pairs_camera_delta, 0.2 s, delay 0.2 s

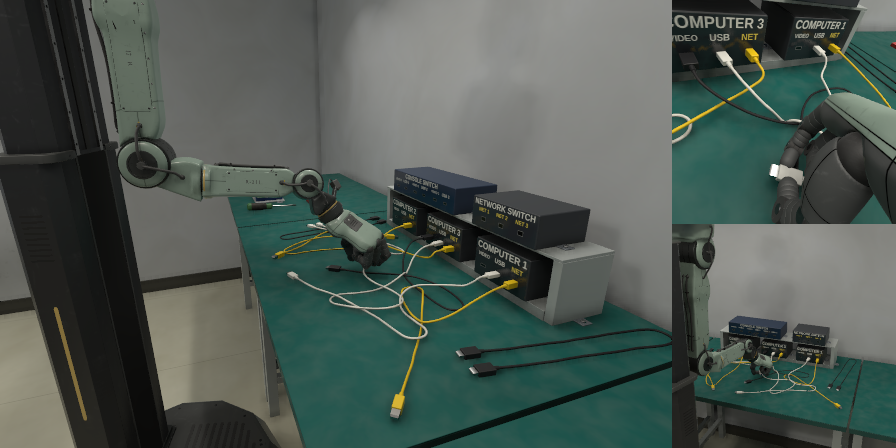R 83 103 975, 16 80 58, 85 19 -49, 1, tips 17 42 128, 25 69 131, 8 54 76, -13 52 67. Base. Camera 1211, -2 -95 -30

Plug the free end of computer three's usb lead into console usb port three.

position x=+1 y=+4 z=+1 rotation rx=-0.6 ry=+0.0 rz=+0.3 grip=-1 thumb thumb_x=+6 thumb_y=+15 thumb_z=-7 index index_x=+2 index_y=-13 index_z=-7 middle middle_x=+0 middle_y=+0 middle_z=+0 ring ring_x=+0 ring_y=+0 ring_z=+0 | base forward=+0 left=+0 turn_left=+0.0
